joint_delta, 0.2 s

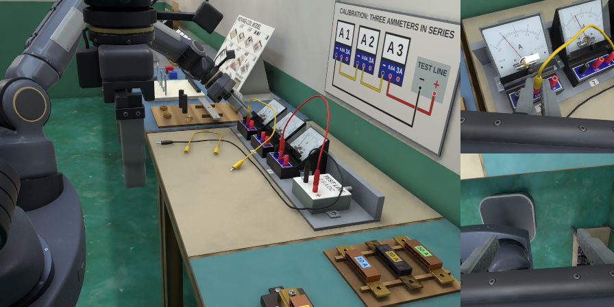R joints 6 -20 10 109 -17 92 3, 259 -281 283, 0 0 -100, 0 -100 0, 110. L joints 40 40 15 75 28 36 -86, 633 411 80, 65 -35 -67, -47 -88 0, 10. Torso joints 445. Base. Camera 234 -734 479, 27 87 -40, 96 -28 3

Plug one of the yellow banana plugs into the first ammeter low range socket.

R500500500501500499500500 L502499502501502499498515 B500500500
